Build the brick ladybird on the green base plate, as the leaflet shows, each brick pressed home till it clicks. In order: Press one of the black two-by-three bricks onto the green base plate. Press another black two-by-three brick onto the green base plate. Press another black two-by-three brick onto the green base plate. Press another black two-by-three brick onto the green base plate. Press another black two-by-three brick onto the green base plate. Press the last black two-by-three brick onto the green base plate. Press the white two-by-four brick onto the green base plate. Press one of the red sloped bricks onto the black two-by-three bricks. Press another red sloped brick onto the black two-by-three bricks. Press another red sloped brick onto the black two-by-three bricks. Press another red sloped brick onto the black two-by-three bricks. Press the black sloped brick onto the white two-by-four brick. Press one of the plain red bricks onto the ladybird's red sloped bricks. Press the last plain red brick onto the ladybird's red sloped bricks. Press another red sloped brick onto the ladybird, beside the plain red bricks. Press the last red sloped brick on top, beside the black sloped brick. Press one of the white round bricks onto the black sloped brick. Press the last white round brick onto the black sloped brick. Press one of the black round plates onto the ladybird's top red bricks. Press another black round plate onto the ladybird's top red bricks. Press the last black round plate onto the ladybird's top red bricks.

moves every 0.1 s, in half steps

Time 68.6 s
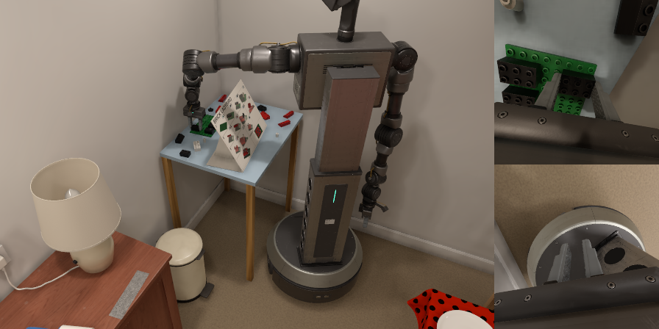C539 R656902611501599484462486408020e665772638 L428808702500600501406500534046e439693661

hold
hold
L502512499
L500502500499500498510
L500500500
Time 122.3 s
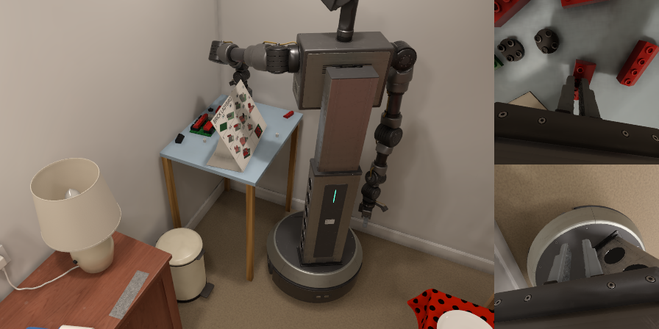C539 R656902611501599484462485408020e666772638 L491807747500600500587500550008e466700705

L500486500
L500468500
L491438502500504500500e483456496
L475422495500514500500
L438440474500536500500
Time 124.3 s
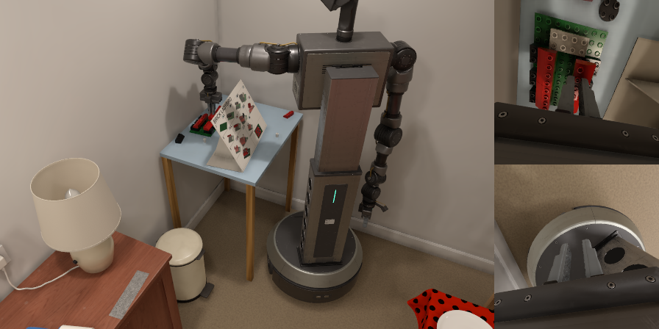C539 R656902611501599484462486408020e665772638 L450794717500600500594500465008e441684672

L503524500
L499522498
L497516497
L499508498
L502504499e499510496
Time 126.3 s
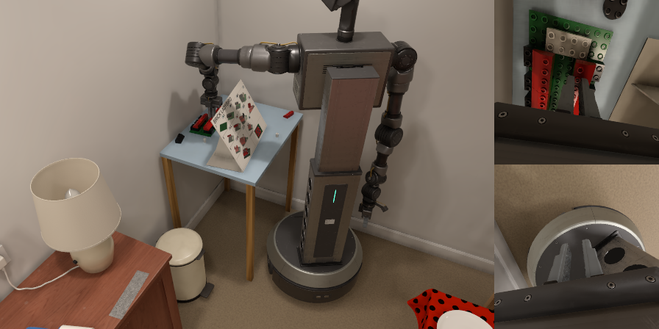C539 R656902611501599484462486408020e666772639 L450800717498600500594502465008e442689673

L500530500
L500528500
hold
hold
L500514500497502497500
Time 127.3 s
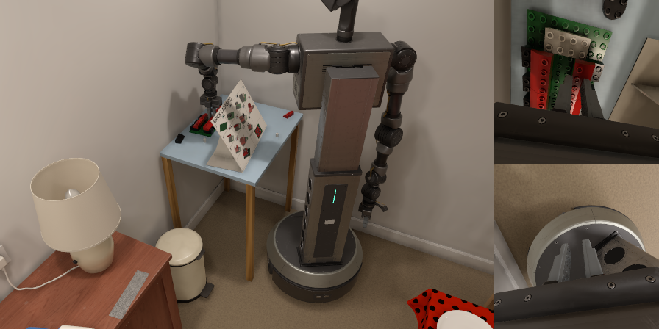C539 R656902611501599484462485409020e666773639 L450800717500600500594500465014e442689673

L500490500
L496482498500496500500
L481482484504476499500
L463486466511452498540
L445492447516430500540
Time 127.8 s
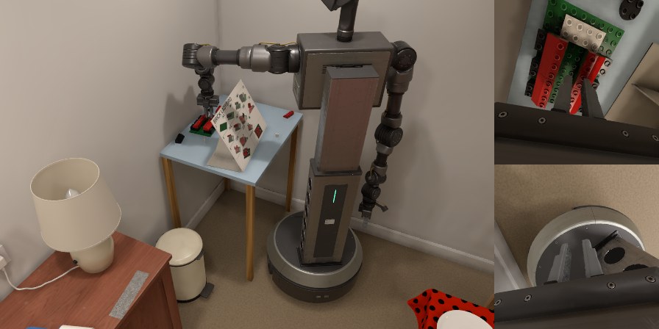C539 R656902611501599484462485409020e666772639 L446797714500600503598500481015e439687665

L432496439518416500540
L428500438520412502540
L428500438520412504533
L436498444516420507500
L443498449513428510500
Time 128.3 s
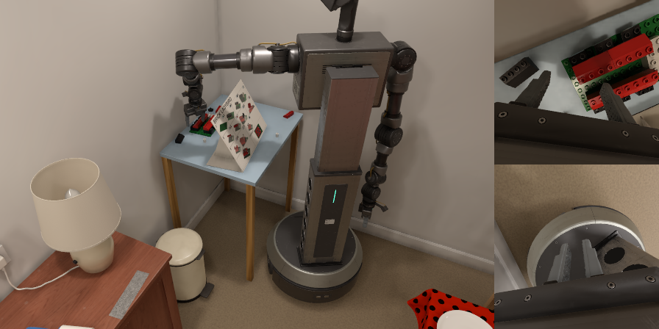C539 R656902611501599484462486408020e666772639 L427796697488598517582500558077e435684643

L447498453512436511500
L448500455509438511500
L450500454508442509500
L451500455506444510500
L456502458505448512500
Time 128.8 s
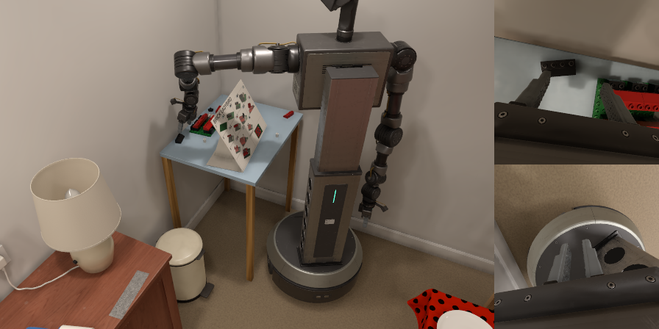C539 R656902611501599484462485408020e666772639 L414796685471595513541500591077e435683635

L463506466503456510500
L471510472502464509500
L476510478501472507500
L487506488501484504500
L495502494
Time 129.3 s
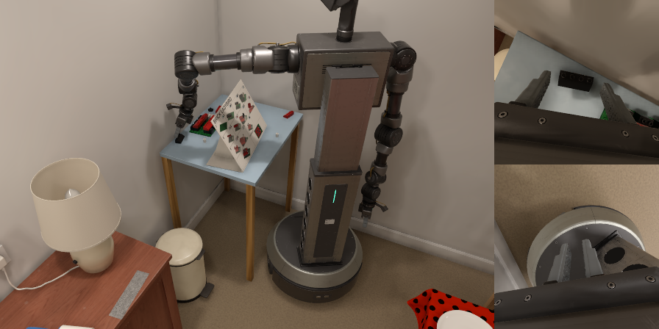C539 R656902611501599484462485408020e666772639 L408798680463593506517500599077e435684637

L500500497500498500500
hold
L501500502
hold
hold
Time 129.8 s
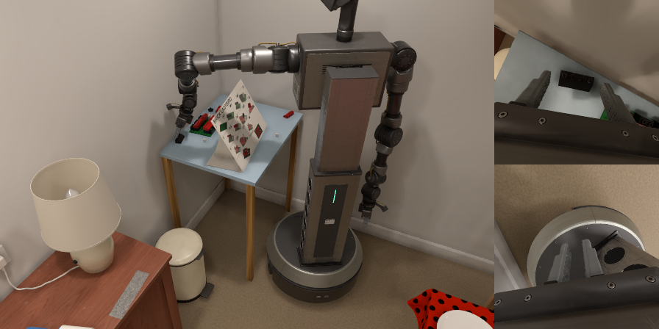C539 R656902611501599484462485408020e666772639 L408798679463593506516500599077e435684637

L498530504500502500500
L498558507
L498560507
L498538504500500500475
L502516499
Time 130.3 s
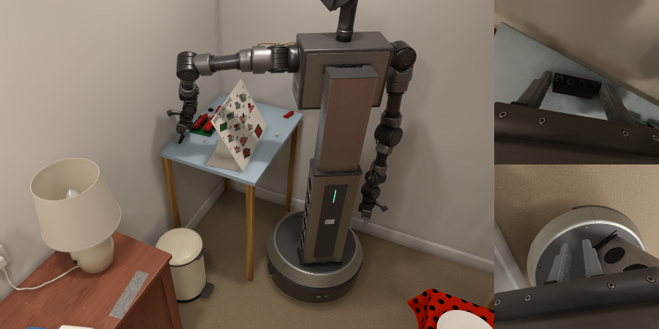C539 R656901611501599484462485409020e666772639 L407809681463593506517500599067e436689645

hold
hold
L500496500
L498486501
L500470503
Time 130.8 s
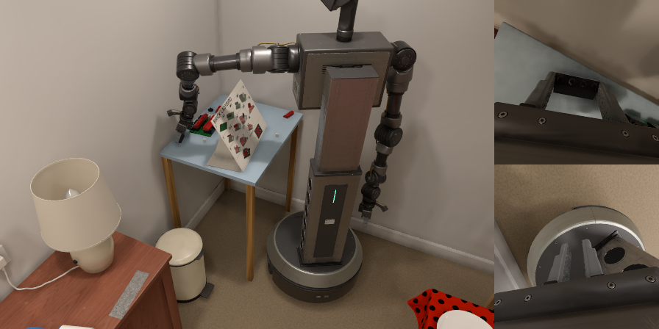C539 R656902611501599484462485408020e666772639 L407808680463593506517500599062e436689644

L503454503500498500500
L506446508500494500500
L516448518500486500500
L526456533500474500500
L544472557498454501500
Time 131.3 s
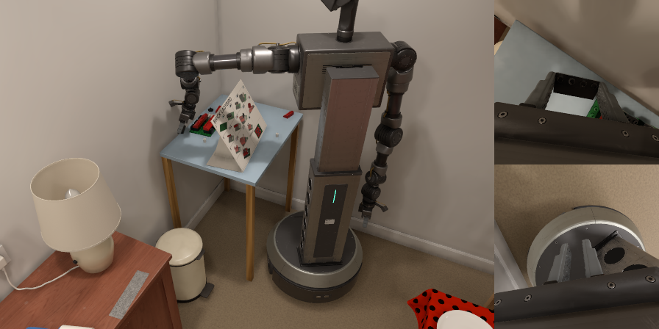C539 R656902611501599484462486408020e666772639 L411795685463593502503499600062e435684640

L562484579497436500500e512522619
L575494594497426500500
L577496600498420501500
L583500600498418501500
L585502596498418501500e568522647
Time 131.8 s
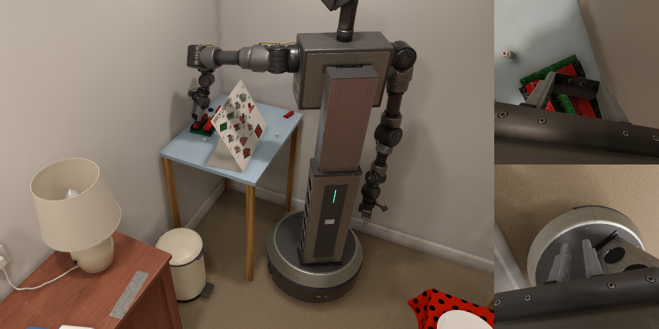C539 R656902611501599484462485408020e666772638 L431794709470593477440500580062e443692674

L585502596500420500500e579512645
L579500596500424500500e589502635
L569502581500436500500e584504607
L549506558501454502500e564512572
L526506530501476502500
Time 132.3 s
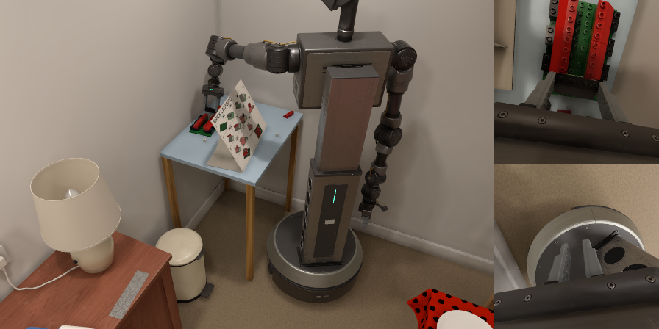C539 R656902611501599484462485409020e665772638 L447795728486593465408500539062e463694704

hold
hold
hold
hold
L497516497
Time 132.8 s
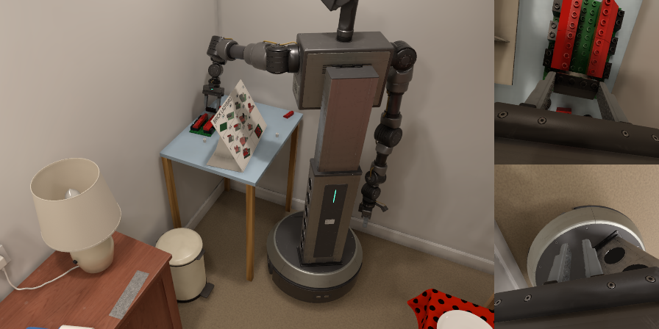C539 R656902611501599484462485408020e665772638 L448795729487593465406500535062e465695706

L496530495502498499500
L496532495
L499520498
L500510497
hold
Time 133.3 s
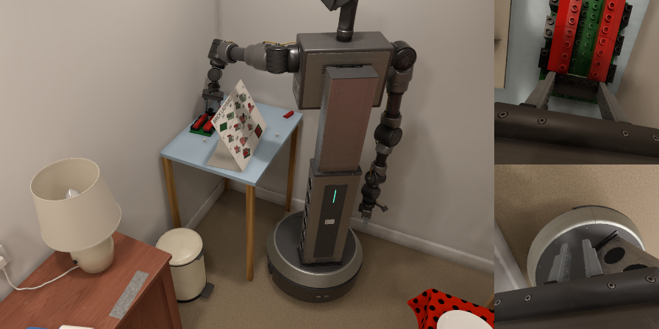C539 R656902611501599484462485408020e665772638 L447801728487593465406500534062e466699706

hold
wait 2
L500500500
L501502502498502501500
L501504502
L500504500
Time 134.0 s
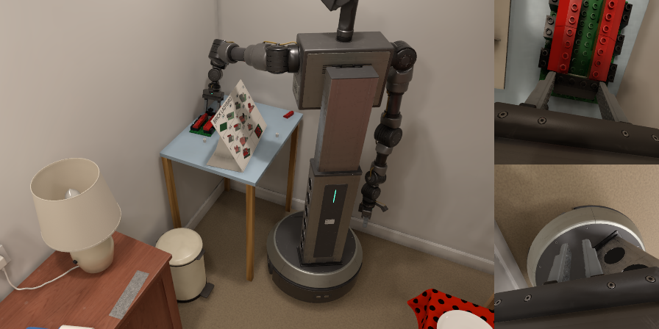C539 R656902611501599484462486408020e665772638 L447801728487593465406500535062e467699706

L499504498
L499506498
L499510498
L500516497500500500500
L500524497
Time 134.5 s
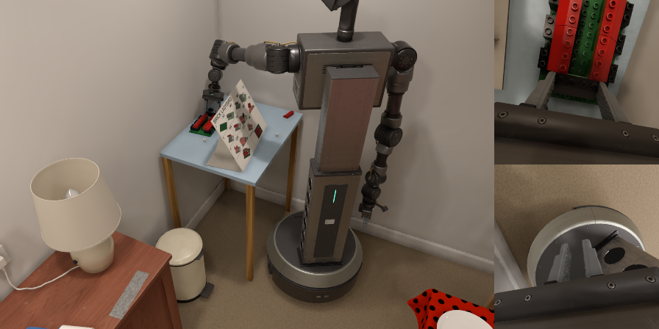C539 R656902611501599484462486408020e665772638 L447802728487593465406500535062e467700706

L499532496
L499530496
hold
hold
L500514497
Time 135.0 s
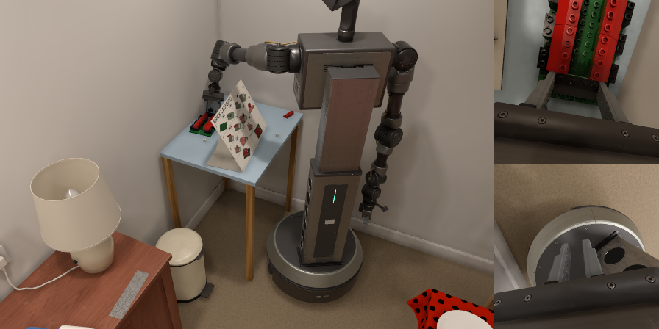C539 R656902611501599484462485408020e665772638 L447803728487593465406500535062e468702707

L500502500500500500510
L500500500
hold
hold
L503494500
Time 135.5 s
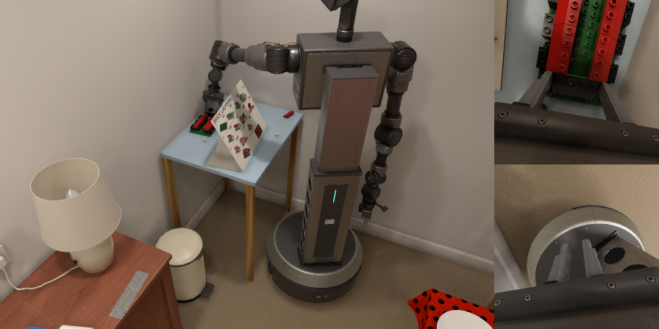C539 R656902611501599484462485408020e665772638 L447803728487593465406500535072e467701706

L500478500
L502462506502500499500
L513466528513498494500
L530480556526496491500
L542492583538494486500
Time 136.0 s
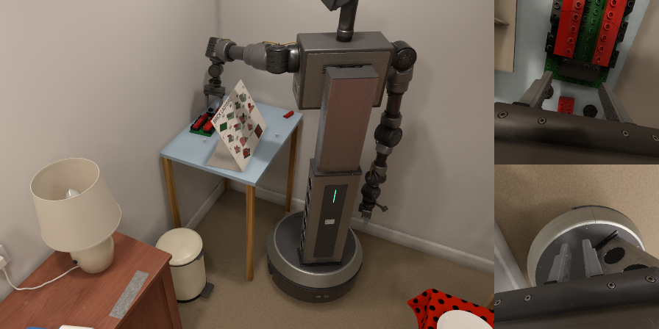C539 R656902611501599484462486408020e665772638 L451796736491597476406500533072e463695703

L546500597544494484473e479488484
L539512582536494487500
L528518558526496491500
L515516527515498495500
hold
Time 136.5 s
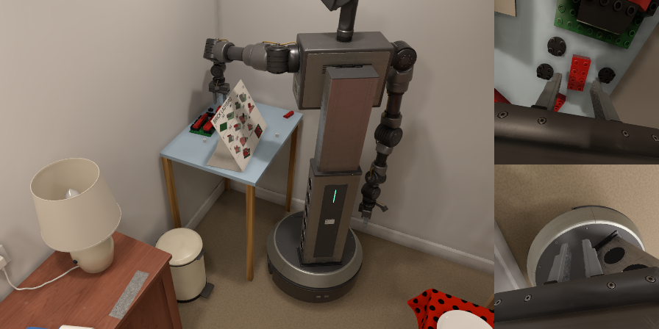C539 R656902611501599484462485408020e666772638 L459799751500600500405500530045e460695701

hold
hold
hold
hold
hold
L497530503500496500500
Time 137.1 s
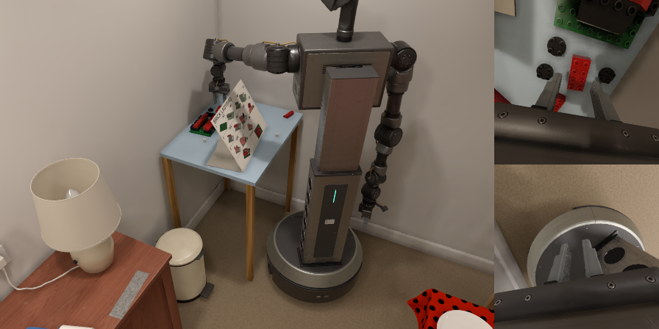C539 R656902611501599484462485408020e666772638 L459799751500600500405500530045e460695700

L495558507500494500500
L497558505
L500536503500498500475
L500514500
hold
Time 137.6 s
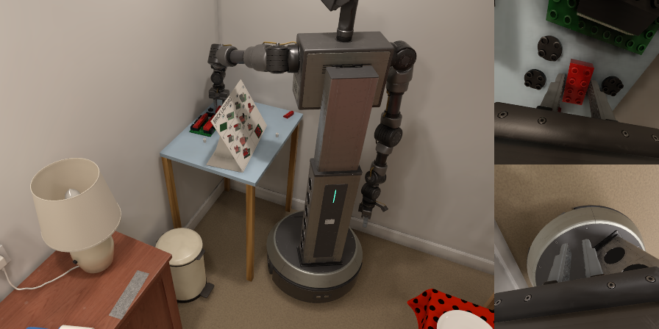C539 R656902611501599484462485408020e666772638 L458810752500600499404500527037e465703703

hold
L500500500
hold
L500498500
L500484500
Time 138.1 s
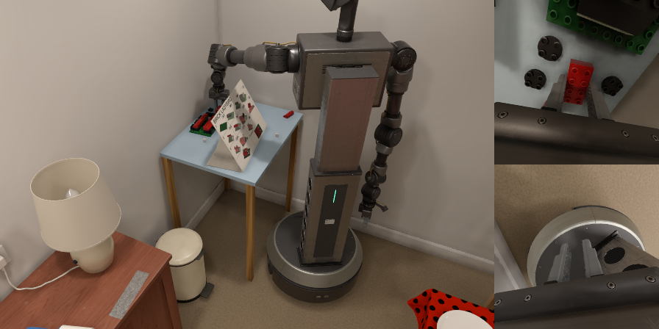C539 R656902611501599484462485408020e666772638 L458809752500600500404500527030e465703703

L499468498500502500500
L496442493500508500500
L493428482500520500500
L481442453500550500500
L469472424499578498500
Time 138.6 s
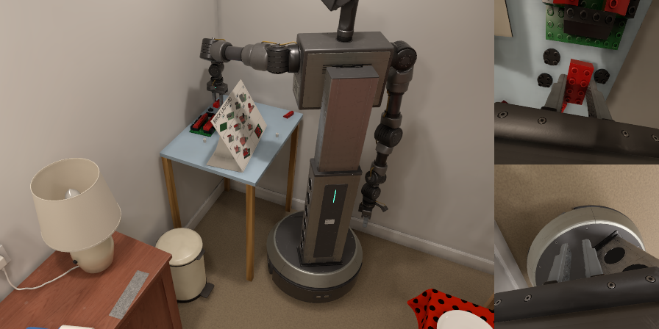C539 R656902611501599484462485408020e665772638 L455796746499600500413500550030e456693697

L463492408499594498500e445464426
L462498406499598498500e452468428
L462500406500600500500e455474426
L465500409500598500500e460480426
L463500408500600500500e464490418
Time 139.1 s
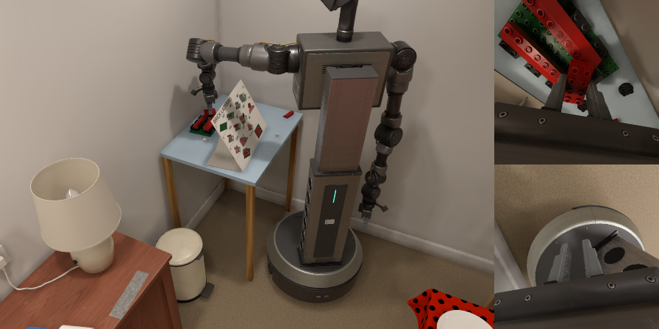C539 R656902611501599484462485408020e666772639 L446796722500600500482500598030e444686677

L464500412499594498500e470496418
Re498500501 L468504425499580498500e476502429
L478506443500560500500
L488504471500534500500
hold
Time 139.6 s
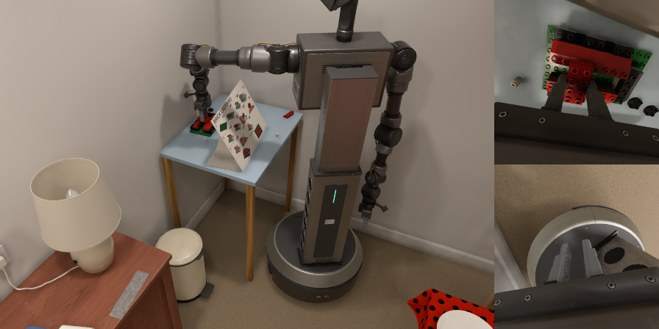C539 R656902611501599484462486408020e665772639 L439796707501600500535500594030e438686662

hold
hold
hold
L500504500501500502500
L500506500
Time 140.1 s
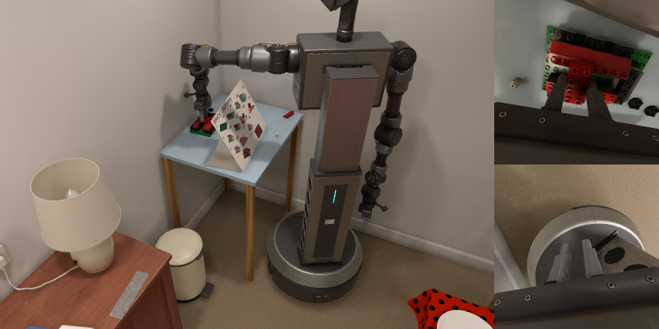C539 R656902611501599484462486408020e665772639 L439797707500600500535500594030e438686662

L500508500
L500506500
L500508500
L500512500
L500516500
